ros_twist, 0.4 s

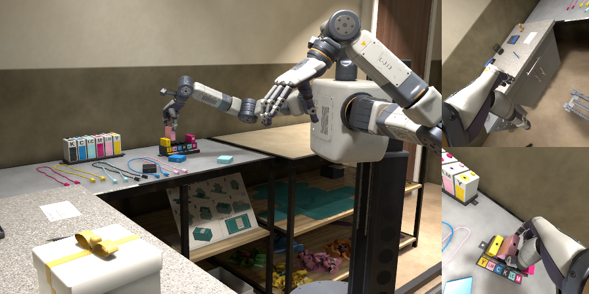R 622 -552 128, 4 1 -100, 45 -89 0, 33, tips 15 13 124, 15 77 125, 7 45 63, -10 43 56, -22 42 51. L 420 460 315, 0 0 -100, -100 0 0, 96, tips 15 12 123, 21 -106 124, 4 -106 125, -13 -107 122, -28 -104 102. Base. Camera 753 1340 458, -19 -96 -22, -98 19 0

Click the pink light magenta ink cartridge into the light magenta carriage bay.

right_twist: {linear: {x: -0.001, y: 0.000, z: -0.075}, angular: {x: 0.00, y: 0.01, z: -0.02}}
right_gripper: {position: 0.018}
right_thumb: {thumb_x: 0.000, thumb_y: 0.000, thumb_z: 0.000}
right_index: {index_x: 0.000, index_y: 0.000, index_z: 0.000}
right_middle: {middle_x: 0.000, middle_y: 0.000, middle_z: 0.000}
right_ring: {ring_x: 0.000, ring_y: 0.000, ring_z: 0.000}
right_little: {little_x: 0.000, little_y: 0.000, little_z: 0.000}
left_twist: {linear: {x: 0.000, y: 0.000, z: 0.000}, angular: {x: 0.00, y: 0.00, z: 0.00}}
left_gripper: {position: 0.096}
left_thumb: {thumb_x: 0.000, thumb_y: 0.000, thumb_z: 0.000}
left_index: {index_x: 0.000, index_y: 0.000, index_z: 0.000}
left_middle: {middle_x: 0.000, middle_y: 0.000, middle_z: 0.000}
left_ring: {ring_x: 0.000, ring_y: 0.000, ring_z: 0.000}
left_little: {little_x: 0.000, little_y: 0.000, little_z: 0.000}
cmd_vel: {linear: {x: 0.000, y: 0.000}, angular: {z: 0.000}}
